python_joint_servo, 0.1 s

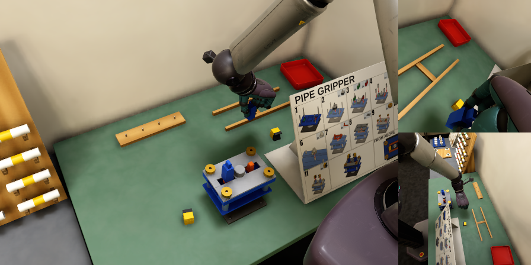R joints 22 57 27 98 102 -61 -35, 524 -124 139, 0 0 -100, 0 -100 0, 7, tips 15 31 124, 15 61 125, 6 45 63, -10 43 56, -22 42 51. Torso joints 828. Camera 65 433 807, 53 -43 -73, -63 -78 0
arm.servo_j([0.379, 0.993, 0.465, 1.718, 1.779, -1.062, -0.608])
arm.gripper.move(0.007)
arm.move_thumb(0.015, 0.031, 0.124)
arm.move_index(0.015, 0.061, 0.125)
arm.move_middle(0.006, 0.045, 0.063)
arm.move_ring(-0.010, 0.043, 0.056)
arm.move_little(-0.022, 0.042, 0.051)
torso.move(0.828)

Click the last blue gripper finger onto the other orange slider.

arm.servo_j([0.348, 0.891, 0.475, 1.925, 1.571, -0.940, -0.621])
arm.gripper.move(0.000)
arm.move_thumb(0.017, 0.054, 0.116)
arm.move_index(0.019, 0.040, 0.117)
arm.move_ring(-0.010, 0.044, 0.055)
arm.move_little(-0.021, 0.042, 0.051)
